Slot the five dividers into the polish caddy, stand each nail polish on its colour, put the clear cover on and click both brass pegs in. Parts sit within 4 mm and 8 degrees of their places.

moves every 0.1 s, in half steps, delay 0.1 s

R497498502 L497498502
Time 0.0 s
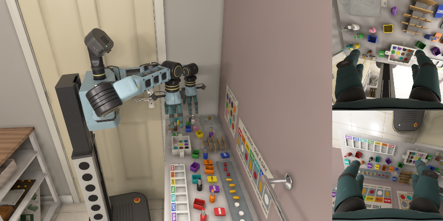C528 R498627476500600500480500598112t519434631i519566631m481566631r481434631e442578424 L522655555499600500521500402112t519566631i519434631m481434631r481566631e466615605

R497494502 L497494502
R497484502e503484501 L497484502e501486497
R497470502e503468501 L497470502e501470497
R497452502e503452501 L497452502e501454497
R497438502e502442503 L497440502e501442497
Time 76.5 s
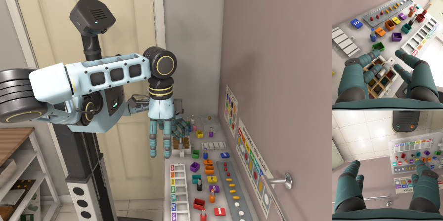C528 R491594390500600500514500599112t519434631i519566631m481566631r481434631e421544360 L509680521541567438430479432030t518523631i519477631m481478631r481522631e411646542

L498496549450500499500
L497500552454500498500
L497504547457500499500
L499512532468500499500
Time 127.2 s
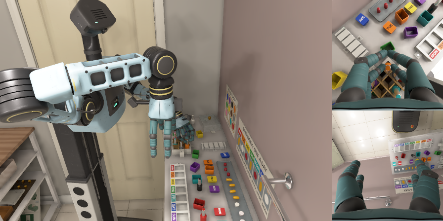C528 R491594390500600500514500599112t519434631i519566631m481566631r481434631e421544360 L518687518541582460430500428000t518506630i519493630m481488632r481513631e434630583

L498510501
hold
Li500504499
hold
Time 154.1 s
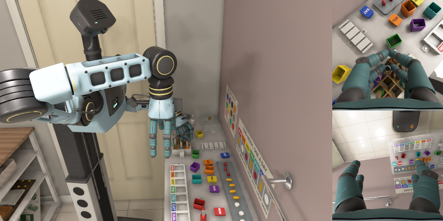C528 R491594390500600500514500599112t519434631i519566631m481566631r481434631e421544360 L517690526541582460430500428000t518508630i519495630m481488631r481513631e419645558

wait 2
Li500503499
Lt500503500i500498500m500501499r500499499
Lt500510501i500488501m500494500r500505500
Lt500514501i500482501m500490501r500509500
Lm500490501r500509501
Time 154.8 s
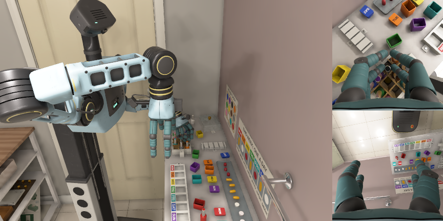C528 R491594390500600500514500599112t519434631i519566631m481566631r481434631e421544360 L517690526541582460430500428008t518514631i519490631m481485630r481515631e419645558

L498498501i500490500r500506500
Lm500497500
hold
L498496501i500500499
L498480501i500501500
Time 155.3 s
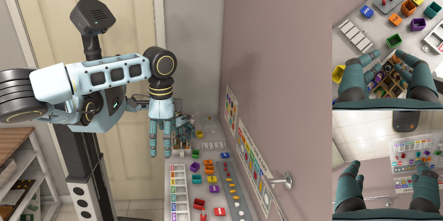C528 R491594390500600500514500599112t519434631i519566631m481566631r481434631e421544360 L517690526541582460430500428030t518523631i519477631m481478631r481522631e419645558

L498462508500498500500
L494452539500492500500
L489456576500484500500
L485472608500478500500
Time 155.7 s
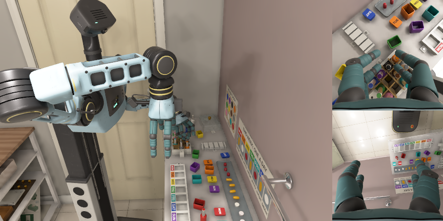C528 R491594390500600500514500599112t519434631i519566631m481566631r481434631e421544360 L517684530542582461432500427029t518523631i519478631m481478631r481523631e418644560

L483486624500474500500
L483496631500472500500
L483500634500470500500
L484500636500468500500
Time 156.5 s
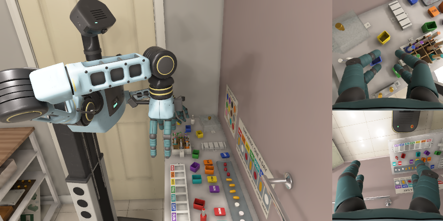C528 R491594390500600500514500599112t519434631i519566631m481566631r481434631e421544360 L512682570552582475457499410029t518523631i519478631m481477631r481523631e411639564

L484506628501472502500
L487516603501478502500
L493524571502486499500
L496522538502492499500
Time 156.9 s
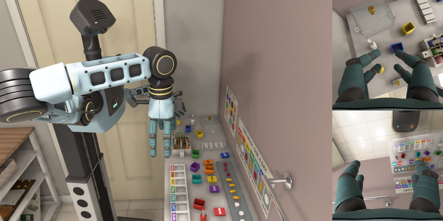C528 R491594390500600500514500599112t519434631i519566631m481566631r481434631e421544360 L510683593555582483473499404029t518523631i519478631m481477631r481523631e412638567

hold
hold
hold
hold
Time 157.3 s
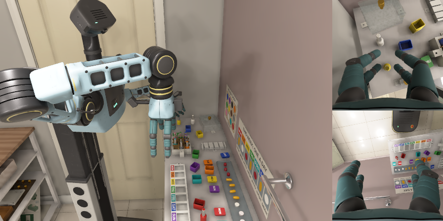C528 R491594390500600500514500599112t519434631i519566631m481566631r481434631e421544360 L509685596556582485475499403029t518523631i519478631m481477631r481523631e412638567

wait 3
L499500498
hold
hold
L497500499
hold
hold
L497508502t500494500i500505500m500505500r500495500
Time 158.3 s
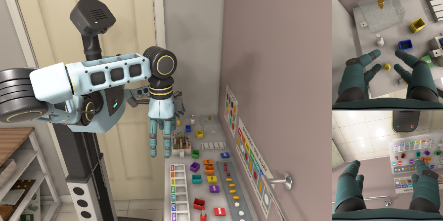C528 R491594390500600500514500599112t519434631i519566631m481566631r481434631e421544360 L509686596555582485475500403029t518523631i519478631m481477631r481523631e412638567

L496518505
L496528505t500494500i500505500m500505500
L498528504t500494500i500505500m500505500r500495500
L498520501t500494500i500505500m500505500r500495500
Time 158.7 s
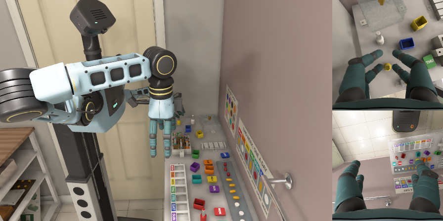C528 R491594390500600500514500599112t519434631i519566631m481566631r481434631e421544360 L509689596555582485475500403018t518517631i519483631m481482631r481518631e413638567

L498510501t500494500i500505500m500505500
Lt500494500i500505500m500505500r500495500
Lt500494500i500505500m500505500r500495500
Lt500494500i500505500m500501500r500501500
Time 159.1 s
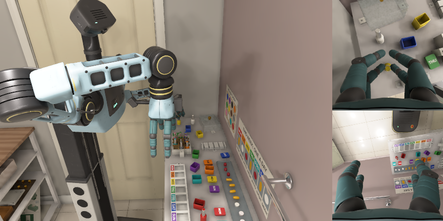C528 R491594390500600500514500599112t519434631i519566631m481566631r481434631e421544360 L509691596555582485475500403005t518509631i519488631m481487631r481514631e413639566

Li500505500r500501500
Li500505500m500500499
Lt500497498i500504498m500506498r500494498
Lt500496498i500505498m500507498r500493498
Li500504497m500507498r500493498
hold
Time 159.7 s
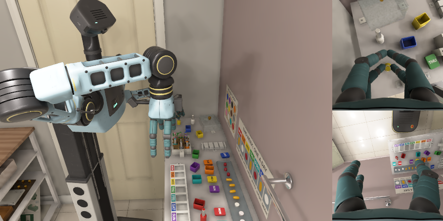C528 R491594390500600500514500599112t519434631i519566631m481566631r481434631e421544360 L509691596555582485475500403000t518505631i519492631m481488631r481513631e413639566

hold
L497480499
L497458499
L498424494500502500500
L497404481500506500500
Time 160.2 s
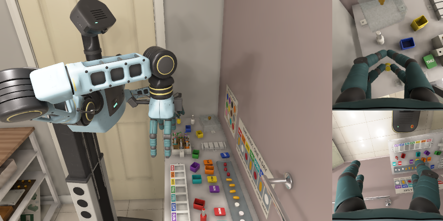C528 R491594390500600500514500599112t519434631i519566631m481566631r481434631e421544360 L509687597555582486475500403000t518504631i519492631m481488631r481513631e413638566

L498412447500514500500
L498434411500520500500
L498456383500526500500t500498499
L497470372500530500500
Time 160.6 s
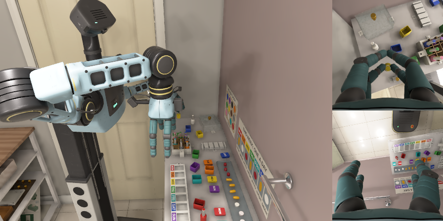C528 R491594390500600500514500599112t519434631i519566631m481566631r481434631e421544360 L509673585554582481466501406000t518505631i519492631m481488631r481513631e409636567

L497476367498532501500
L497478367497534499500i500504499
L497478367497534499500e501498502
L497478367497534499500
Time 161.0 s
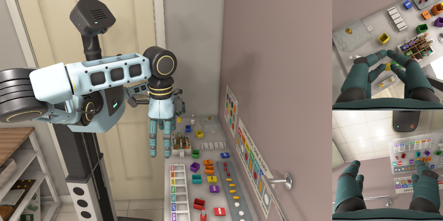C528 R491594390500600500514500599112t519434631i519566631m481566631r481434631e421544360 L509669565550582473452501412000t518505631i519492631m481488631r481513631e408636566

L496482366497532499500i500504498
L496492370498530501500
L498524388498528501500
L498556411497524499500
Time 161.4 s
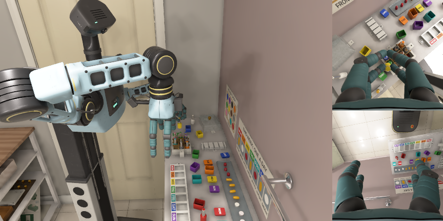C528 R491594390500600500514500599112t519434631i519566631m481566631r481434631e421544360 L509667543544582464437500422000t518505631i519492631m481488631r481513631e410637567

L499570446497516499500
L497566473
L496544490
L496522498
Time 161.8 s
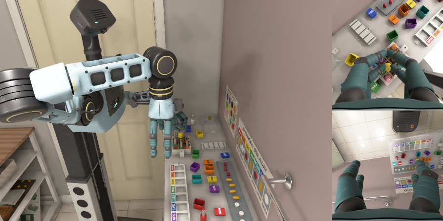C528 R491594390500600500514500599112t519434631i519566631m481566631r481434631e421544360 L509678534541582460430500428000t518505631i519492631m481488631r481513631e411639564

Li500503499
Lt500498499
hold
Li500503498
L498504501
L501514502
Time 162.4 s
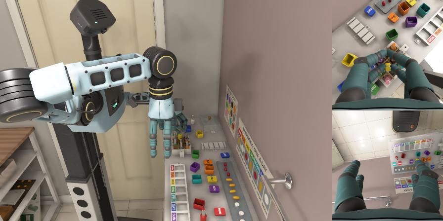C528 R491594390500600500514500599112t519434631i519566631m481566631r481434631e421544360 L509679534541582460430500428000t518505631i519492631m481488631r481513631e411639564

L501530502
L501546502
L500552500
L500546500
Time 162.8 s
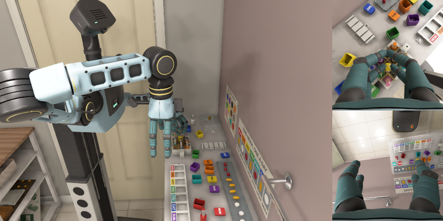C528 R491594390500600500514500599112t519434631i519566631m481566631r481434631e421544360 L509684534541582460430499428000t518505631i519491630m481488631r481513631e411639564

L498530501
L498516501
hold
hold
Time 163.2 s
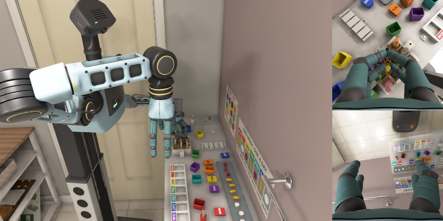C528 R491594390500600500514500599112t519434631i519566631m481566631r481434631e421544360 L510690534541582460430500428000t518505631i519491630m481489631r481513631e411640562

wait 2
Lt500500499i500502499m500504498r500495498
Lt500508500i500495500m500498499r500501499
Lt500516501i500488501m500491500r500507500
L498500501t500517501i500486501m500490500r500509500
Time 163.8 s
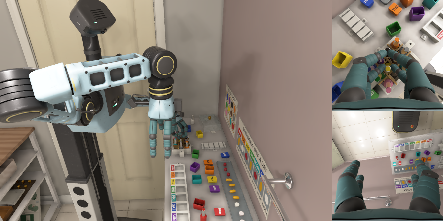C528 R491594390500600500514500599112t519434631i519566631m481566631r481434631e421544360 L510690534541582460430500428003t518509631i519490630m481487631r481514631e411640562

Lm500491500r500508500
hold
Lt500501500i500498500m500498500
hold
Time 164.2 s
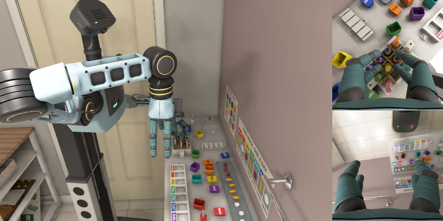C528 R491594390500600500514500599112t519434631i519566631m481566631r481434631e421544360 L510690534541582460430500428029t518523632i519477631m481478631r481522631e411640562

L498490501
L498472501
L505456518500496500500
L515446547500488500500
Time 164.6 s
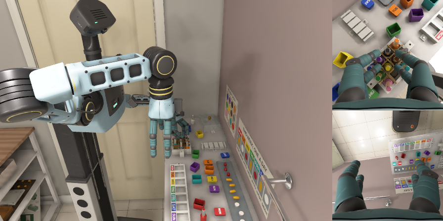C528 R491594390500600500514500599112t519434631i519566631m481566631r481434631e421544360 L510688534541582460430500428029t518523631i519477631m481478631r481523631e411640563

L529454581500480500500
L537472604500476500500
L544490619500472500500
L544500623500470500500
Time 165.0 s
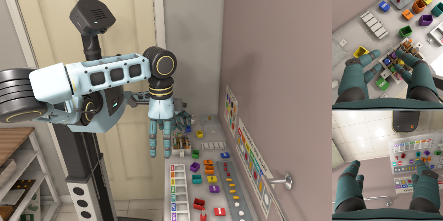C528 R491594390500600500514500599112t519434631i519566631m481566631r481434631e421544360 L515681547545582464439499421029t518523631i519477631m481478631r481523631e413639566

L546502625502468499500
L546502625502468499500
L546502625502468499500
L546502625502468499500
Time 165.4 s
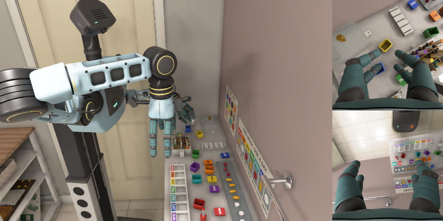C528 R491594390500600500514500599112t519434631i519566631m481566631r481434631e421544360 L523681568550582472453499412029t518523631i519477631m481478631r481523631e419639569

L546504625502470499500
L546504625502472499500
L539512610502476499500
L528522582503480501500
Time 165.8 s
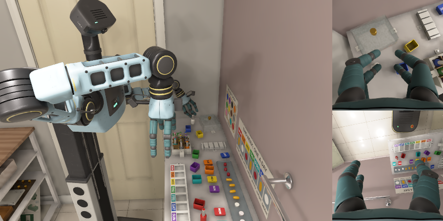C528 R491594390500600500514500599112t519434631i519566631m481566631r481434631e421544360 L530682589554582481468499405029t518523631i519477631m481478631r481523631e428639572

L515526547
L506518520
hold
L498502501502498499500
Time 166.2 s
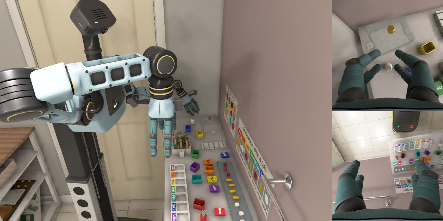C528 R491594390500600500514500599112t519434631i519566631m481566631r481434631e421544360 L533686597555582485475499403029t518523631i519477631m481478631r481523631e434638574

hold
hold
L496508498t500494500i500505500m500505500r500496500
L494518494
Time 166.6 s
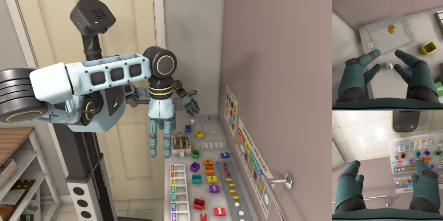C528 R491594390500600500514500599112t519434631i519566631m481566631r481434631e421544360 L533686597555582486475500403027t518522632i519478631m481478631r481522631e433638574

L496528493t500494499i500505500m500505500r500496500
L498528497t500494499i500505500m500505500r500496500
L499520498t500494500i500505500m500505500r500496500
L497510499i500505500m500505500r500496500
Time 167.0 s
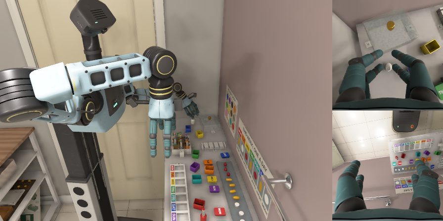C528 R491594390500600500514500599112t519434631i519566631m481566631r481434631e421544360 L533690597555582486475500403015t518514631i519483631m481484631r481518631e433639573

Lt500496500i500505500m500505500r500496500
Lt500495500i500505500m500505500r500496500
Lt500495500i500505500m500505500r500496500
Lt500495500i500505500m500499500r500501500
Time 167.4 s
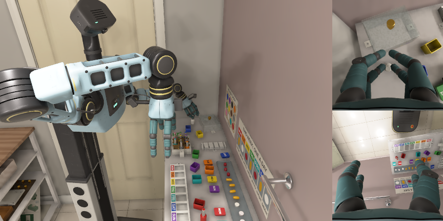C528 R491594390500600500514500599112t519434631i519566631m481566631r481434631e421544360 L533691597555582486475500403003t518509631i519489631m481488631r481515631e434639572

Lt500496500i500505500m500499500r500501500
Lt500499499i500501499m500503498r500497499
Lt500496498i500506497m500510497r500491497
Lt500497498i500505497m500508497r500493498
Li500504498m500507498
Lt500498499m500506498
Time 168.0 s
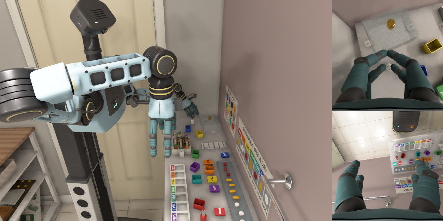C528 R491594390500600500514500599112t519434631i519566631m481566631r481434631e421544360 L533691597555582486475500403000t518505631i519492631m481489631r481514631e434639572

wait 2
L497478499
L496452498
L494418490500504500500
L485398476500508500500
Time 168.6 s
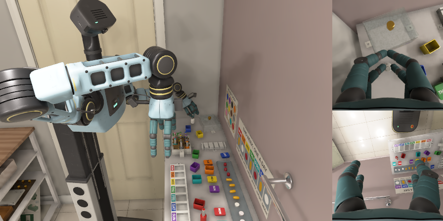C528 R491594390500600500514500599112t519434631i519566631m481566631r481434631e421544360 L533688597555582486476500403000t518505631i519492631m481489631r481514631e433639573

L468408442500516500500
L452434409500522500500
L439460385500526500500
L433474374499528498500e432500479
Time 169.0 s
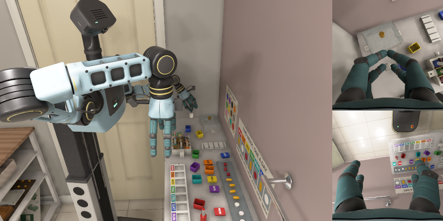C528 R491594390500600500514500599112t519434631i519566631m481566631r481434631e421544360 L528673587554582482467501406000t518505631i519492631m481489631r481514631e425638573

L431480371497530499500e435496479
L432482370498532501500e440494479
L433482372498534501500
L432482373498534501500
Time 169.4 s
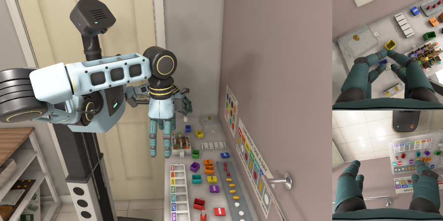C528 R491594390500600500514500599112t519434631i519566631m481566631r481434631e421544360 L519670568551582475454501411000t518505631i519492631m481489631r481514631e416637570

L431482371497532499500
L432490373497530499500
L439518385497528499500
L449548404498526501500
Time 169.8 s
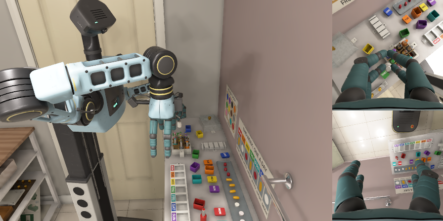C528 R491594390500600500514500599112t519434631i519566631m481566631r481434631e421544360 L508667547546582466439501421000t518505631i519492631m481489631r481514631e407636566

L466566439498518501500
L483568468
L492548491
Lt500499499
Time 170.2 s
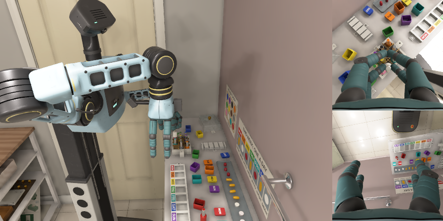C528 R491594390500600500514500599112t519434631i519566631m481566631r481434631e421544360 L501676534542582461431501428000t518505631i519492631m481489631r481514631e403635563

hold
L498502501
Lt500498499
hold
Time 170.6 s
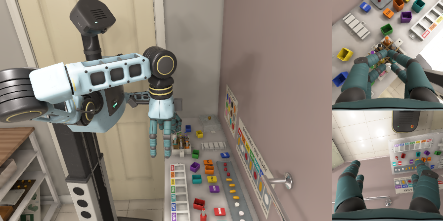C528 R491594390500600500514500599112t519434631i519566631m481566631r481434631e421544360 L501679534541582460430500428000t518506630i519493630m481489631r481514631e402635562

L501504502
L502514503
L502530503
L502546503
L499552503
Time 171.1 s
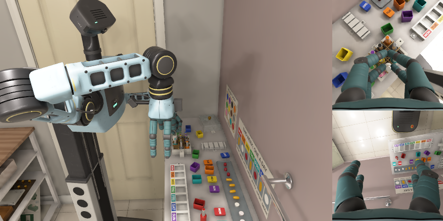C528 R491594390500600500514500599112t519434631i519566631m481566631r481434631e421544360 L502682534541582460430500428000t518506630i519493630m481489631r481514631e403636562

L498546501
L498530501
hold
hold
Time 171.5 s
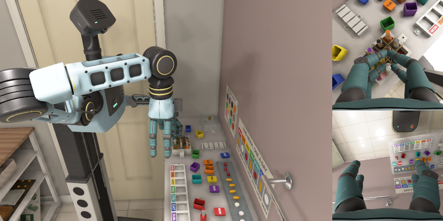C528 R491594390500600500514500599112t519434631i519566631m481566631r481434631e421544360 L502689534541582460430500428000t518506630i519493630m481489631r481514631e403636561

L498502501
hold
Lt500497499
Lt500498499
Lt500502500i500499500m500502499r500498499
Lt500511501i500490501m500494500r500504500
Lt500516501i500486501m500489500r500508500
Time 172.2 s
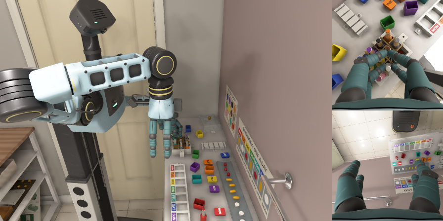C528 R491594390500600500514500599112t519434631i519566631m481566631r481434631e421544360 L502690534541582461430500428002t518509631i519491631m481488631r481515631e403637561

L500500500i500487501m500488500r500508500
Li500492500m500492500
hold
L498498501m500499500r500501500
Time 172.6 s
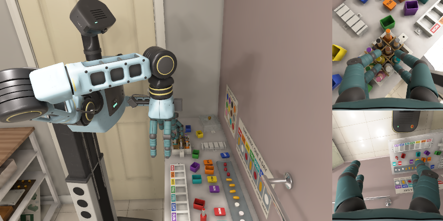C528 R491594390500600500514500599112t519434631i519566631m481566631r481434631e421544360 L502690534541582460430500428027t518522631i519478631m481477631r481522631e403637561

L498496501
L498482501
L498466501
L498454501
L496452500
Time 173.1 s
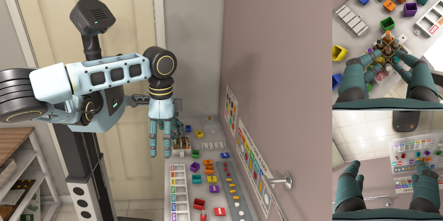C528 R491594390500600500514500599112t519434631i519566631m481566631r481434631e421544360 L502688534541582460430500428028t518522631i519478631m481477631r481523631e403636561

L498466501
L498482501
hold
L498498501
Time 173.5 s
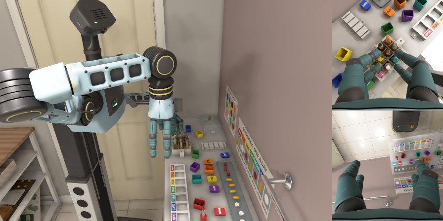C528 R491594390500600500514500599112t519434631i519566631m481566631r481434631e421544360 L502681534541582460430500428028t518522631i519478631m481477631r481523631e403636562

hold
hold
B500496500
B500485500
B500471500
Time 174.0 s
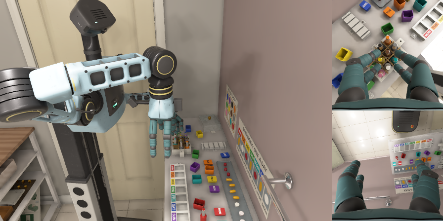C528 R491594390500600500514500599112t519434631i519566631m481566631r481434631e421544359 L502681534541582460430500428028t518522631i519478631m481477631r481523631e403636562

B500462500
B500462500
B500471500
B500486500
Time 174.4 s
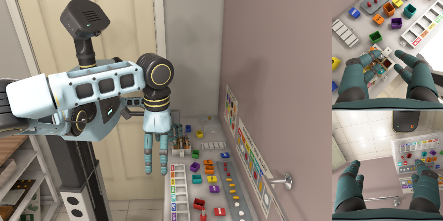C528 R488595372500600501514499599112t519434631i519566631m481566631r481434631e419545345 L499681517541582461430501428028t518522631i519478631m481477631r481523631e401636548

hold
hold
hold
hold
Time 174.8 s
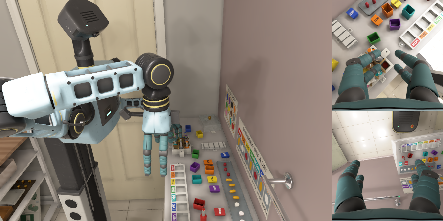C528 R489594374500600499514501599112t519434631i519566631m481566631r481434631e419543342 L499682518541582460430500428028t518522631i519478631m481477631r481523631e401635545

hold
hold
hold
hold
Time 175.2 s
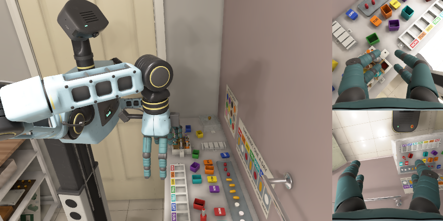C528 R488595371500600501514499599112t519434631i519566631m481566631r481434631e418544342 L499681516541582461430501428028t518522631i519478631m481477631r481523631e401636545

hold
Le502488522
Le510468560
Le518446593
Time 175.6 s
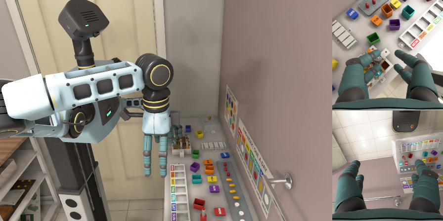C528 R488594373500600500514500599112t519434631i519566631m481566631r481434631e418544342 L499681517541582460430500428028t518522631i519478631m481477631r481523631e401635545

L496500498e530432608
Le539422608
L496502500498500501500e549416601
Le558414591
